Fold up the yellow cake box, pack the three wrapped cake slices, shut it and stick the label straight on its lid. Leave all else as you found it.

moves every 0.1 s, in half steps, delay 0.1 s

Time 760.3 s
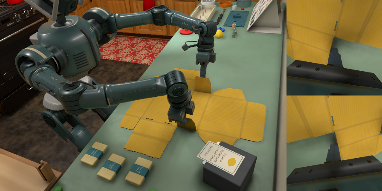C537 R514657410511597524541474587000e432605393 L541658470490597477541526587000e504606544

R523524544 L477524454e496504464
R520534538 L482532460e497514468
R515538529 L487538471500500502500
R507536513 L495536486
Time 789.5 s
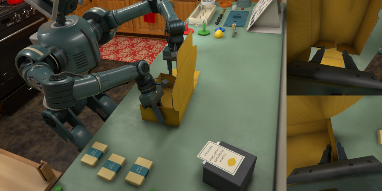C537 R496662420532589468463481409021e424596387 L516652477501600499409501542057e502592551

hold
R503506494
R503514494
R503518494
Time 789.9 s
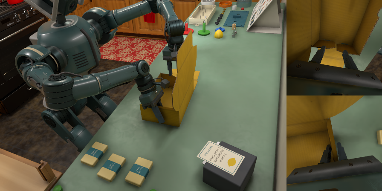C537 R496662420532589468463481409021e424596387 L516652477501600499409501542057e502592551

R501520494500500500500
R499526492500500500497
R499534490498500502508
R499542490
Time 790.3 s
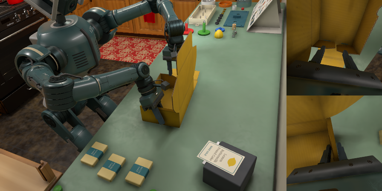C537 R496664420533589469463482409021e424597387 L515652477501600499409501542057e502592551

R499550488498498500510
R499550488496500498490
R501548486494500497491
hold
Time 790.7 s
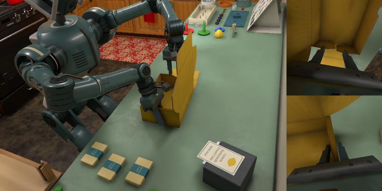C537 R495665420530591471464482409023e424598387 L516652477501600499409501542057e502592551

R503542486
R503524488
R505506491
R505502491
hold
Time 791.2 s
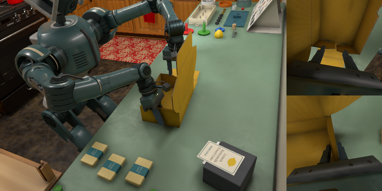C537 R495665420529591470463482409023e424598387 L516652477501600499409501542057e502592551

R505504493495498492503
hold
hold
hold
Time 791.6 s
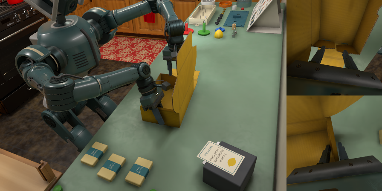C537 R495665420531590469463481409025e424598387 L516652477501600499409501542057e502592551

hold
R503506494500498496517
R505502493504498496500
R506494495506498495500
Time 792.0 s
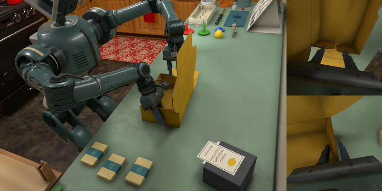C537 R496664420532589469463481409034e424598387 L516652477501600499409501542057e502592551

R506488497506498495500e487492491
R504488500506498495500e489488495
Re494494497
hold
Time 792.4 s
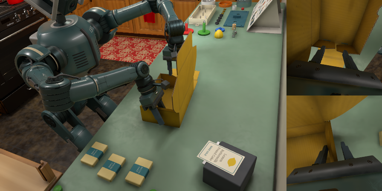C537 R496662419534590473464486408042e422596385 L516652477501600499409501542057e502592551

hold
hold
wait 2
R502504498
hold
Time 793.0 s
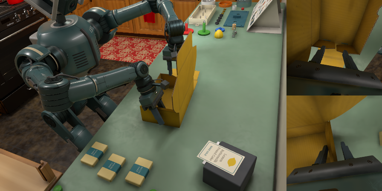C537 R496662419535590473464486408042e422596385 L516652477501600499409501542057e502591551

R502504498
hold
hold
R502504498498502500486
R500504496496502502477
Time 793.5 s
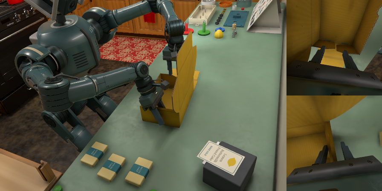C537 R496662419535590473464486408042e421597385 L516652477501600499409501542057e502591551

R500502496494500503500
R500500496494500503485
R499498494
R499500492496500502500
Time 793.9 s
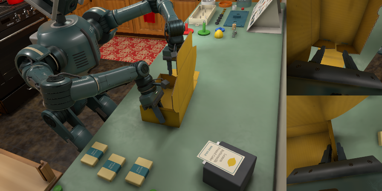C537 R496662419534589470464483408018e423596386 L515652477501600499409501542057e502591551

R499506492
R499514492
R499518492
R499518492496502502500
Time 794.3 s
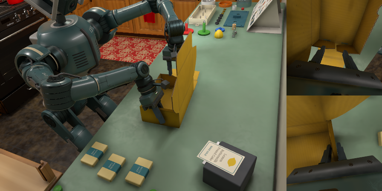C537 R496663419534589470464483408019e423596386 L515652477501600499409501542057e502592551

hold
R499518492
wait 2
R497526492
R497532490
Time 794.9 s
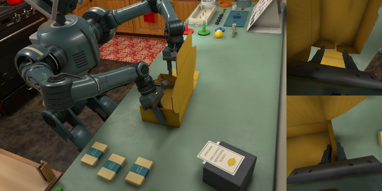C537 R496663419534589469464482408019e423597386 L515652477501600499409501542057e502592551

R497538490496502504496
R497544490
R497550490496500504500
R497554490
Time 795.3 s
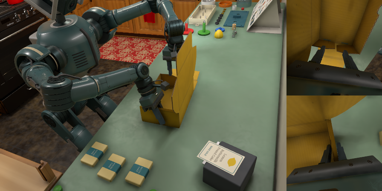C537 R496664419534589470463483409019e423597386 L515652477501600499409502542057e502592551

R497556490
R497556490
R499556490
hold
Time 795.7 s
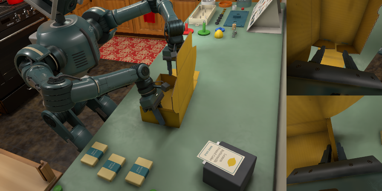C537 R496665419533590471463484408019e423598386 L515652477501600499409502542057e502592551

R499554490
hold
R499552490492500499510
R499550490492500499508
R501544492
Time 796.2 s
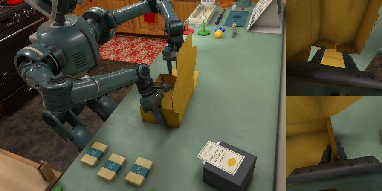C537 R496665419532590471463484408020e423598386 L515652477501600499409502542057e502592551

hold
hold
hold
R506528495501500488500 L500508502
R508520497508500485500 L499496508502496502460
